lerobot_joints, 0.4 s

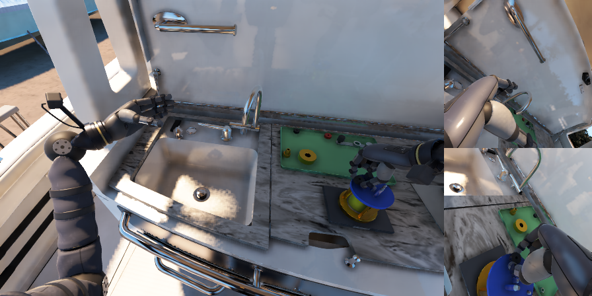R joints 45 79 -44 120 80 -59 8, 470 -306 121, -1 0 -100, 85 52 -1, 7, tips 16 32 124, 15 63 125, 7 45 62, -10 43 56, -22 41 51. L joints 15 14 21 118 80 -70 55, 519 204 256, 14 -99 7, -99 -13 7, 96, tips 15 12 123, 21 -106 124, 4 -106 125, -13 -107 122, -28 -104 102. Torso joints 731. Base. Camera 130 10 543, 69 9 -72, 12 -99 0
{"right_j1.pos": 45.4, "right_j2.pos": 79.0, "right_j3.pos": -43.6, "right_j4.pos": 120.5, "right_j5.pos": 80.1, "right_j6.pos": -59.4, "right_j7.pos": 7.7, "right_grip.pos": 7, "right_thumb_x.pos": 16.0, "right_thumb_y.pos": 31.8, "right_thumb_z.pos": 123.7, "right_index_x.pos": 15.2, "right_index_y.pos": 62.9, "right_index_z.pos": 125.3, "right_middle_x.pos": 6.7, "right_middle_y.pos": 44.9, "right_middle_z.pos": 62.2, "right_ring_x.pos": -10.0, "right_ring_y.pos": 43.1, "right_ring_z.pos": 55.6, "right_little_x.pos": -21.8, "right_little_y.pos": 41.5, "right_little_z.pos": 51.2, "left_j1.pos": 14.6, "left_j2.pos": 14.2, "left_j3.pos": 21.0, "left_j4.pos": 117.6, "left_j5.pos": 79.9, "left_j6.pos": -70.0, "left_j7.pos": 55.3, "left_grip.pos": 100, "left_thumb_x.pos": 15.0, "left_thumb_y.pos": 12.0, "left_thumb_z.pos": 123.1, "left_index_x.pos": 21.1, "left_index_y.pos": -105.6, "left_index_z.pos": 124.2, "left_middle_x.pos": 4.0, "left_middle_y.pos": -106.2, "left_middle_z.pos": 125.3, "left_ring_x.pos": -12.6, "left_ring_y.pos": -106.9, "left_ring_z.pos": 121.5, "left_little_x.pos": -28.1, "left_little_y.pos": -104.4, "left_little_z.pos": 102.2, "t1.pos": 731.0, "forward.pos": 0.0, "left.pos": 0.0, "turn_left.pos": 0.0}

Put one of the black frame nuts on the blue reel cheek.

{"right_j1.pos": 48.8, "right_j2.pos": 71.6, "right_j3.pos": -46.8, "right_j4.pos": 130.3, "right_j5.pos": 50.0, "right_j6.pos": -84.3, "right_j7.pos": 63.8, "right_grip.pos": 0, "right_thumb_x.pos": 18.1, "right_thumb_y.pos": 43.6, "right_thumb_z.pos": 120.4, "right_index_x.pos": 17.0, "right_index_y.pos": 50.2, "right_index_z.pos": 121.8, "right_middle_x.pos": 6.7, "right_middle_y.pos": 45.0, "right_middle_z.pos": 62.2, "right_ring_x.pos": -10.4, "right_ring_y.pos": 42.5, "right_ring_z.pos": 55.7, "right_little_x.pos": -21.3, "right_little_y.pos": 41.1, "right_little_z.pos": 51.5, "left_j1.pos": 14.5, "left_j2.pos": 14.1, "left_j3.pos": 21.0, "left_j4.pos": 117.6, "left_j5.pos": 79.9, "left_j6.pos": -70.0, "left_j7.pos": 55.3, "left_grip.pos": 100, "left_thumb_x.pos": 15.0, "left_thumb_y.pos": 12.0, "left_thumb_z.pos": 123.1, "left_index_x.pos": 21.1, "left_index_y.pos": -105.6, "left_index_z.pos": 124.2, "left_middle_x.pos": 4.0, "left_middle_y.pos": -106.2, "left_middle_z.pos": 125.3, "left_ring_x.pos": -12.6, "left_ring_y.pos": -106.9, "left_ring_z.pos": 121.5, "left_little_x.pos": -28.2, "left_little_y.pos": -104.4, "left_little_z.pos": 102.2, "t1.pos": 731.2, "forward.pos": 0.2, "left.pos": 0.0, "turn_left.pos": 0.0}
